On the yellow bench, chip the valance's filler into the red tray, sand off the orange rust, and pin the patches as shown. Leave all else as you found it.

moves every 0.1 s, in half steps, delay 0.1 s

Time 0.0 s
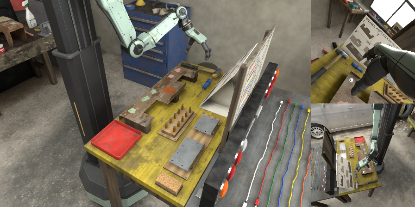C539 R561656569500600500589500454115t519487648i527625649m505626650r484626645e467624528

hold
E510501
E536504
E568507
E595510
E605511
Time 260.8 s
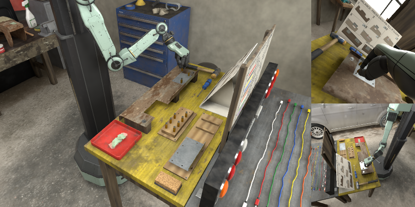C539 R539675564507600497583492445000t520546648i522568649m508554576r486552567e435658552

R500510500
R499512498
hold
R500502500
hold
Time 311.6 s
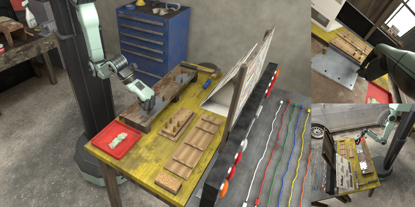C539 R486676462506600498583494445000t520543648i522567650m508554575r487552567e414661540

R500508500
hold
Rt501510497m500500501
Rt502512496i502489496
R500504500t502515495i502486495
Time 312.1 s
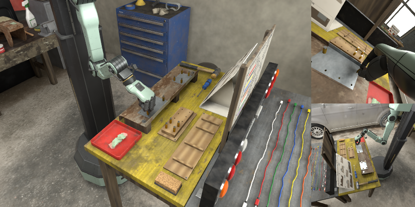C539 R486678462506600498583494445000t520543648i522567650m508554576r487552567e414661540

R500510500t503517494i503484494
R500516500t502518494i503482493
R500520500t502519494
R500520500
R500520500t503518494i503481493
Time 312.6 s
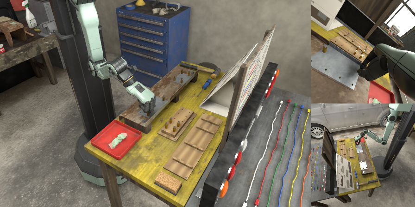C539 R486679462506600498583494445000t519544648i522567650m508554576r487552567e413661541

R500522500
hold
hold
R500512500t501509497i502490496
R500508500t500499500i500499500
R500504500i500501500
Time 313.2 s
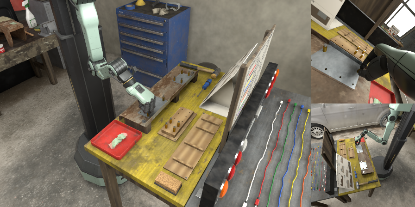C539 R486680462506600498583494445000t519544648i522567650m508554576r487552567e413661542

R500502500
R500500500t500499500i500501500
R500496500
R500484500t500495500i499505499m500500501r500500501
R504468500t500494500i499507499m500501504r500498505
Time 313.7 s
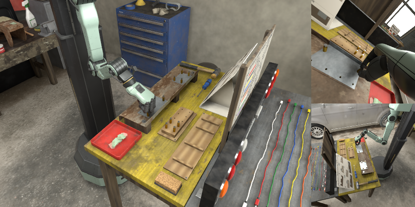C539 R486680462506600498583494445001t519542648i522570650m508554576r487552567e413661541

R521460497t500496500m500498508r500499506
R543462494i500502501m500496507r500499506
R567476489498500501500m499499507r500499506
R587494487m499500506r500498505
R594504487497500499500m500501504r500498504
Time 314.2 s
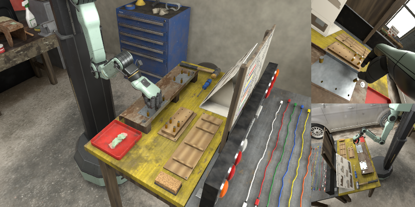C539 R495671461506600498583494445007t519537648i521576650m508551585r487550575e420660533

R590512488m500500503
R561538493
R528562496r500500501
R507562500
R500548500
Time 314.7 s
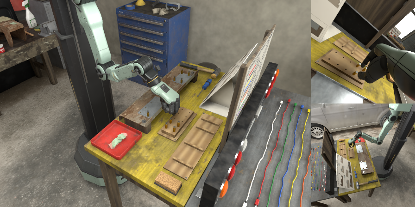C539 R515679458505600497583494445007t519537648i521575651m508552590r487548579e428659528

R497536499
R498528501
R500516500
hold
hold
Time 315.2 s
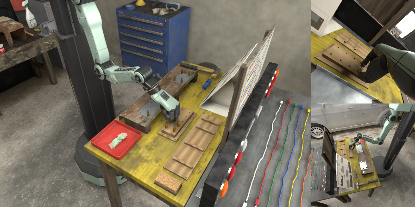C539 R515689458506600497583493445007t519537648i521575651m508552590r487548580e425659530

Ri500497500
Rt500503501i500494500
Ri500494500
Rt501504500i501493499
Rt500506500i501493500
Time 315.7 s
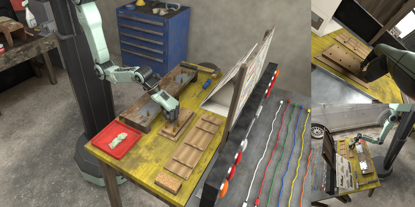C539 R515688458506600496583493445002t519539649i521570651m508552590r487548580e425659530

Ri501494500
Rt501504499i501496498
Rt501510496i502488494m500500497r500500497
Rt502518493i503481491m500499496r500500496
Rt502520493i503481492
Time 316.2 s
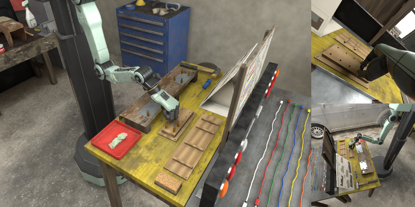C539 R515688458506600496583493445000t519542649i522566650m508552588r487548578e425659530

Ri503481492m500500496r500500496
Rm500500496
Rm500500496r500500497
R498502501m500500496r500501497
hold
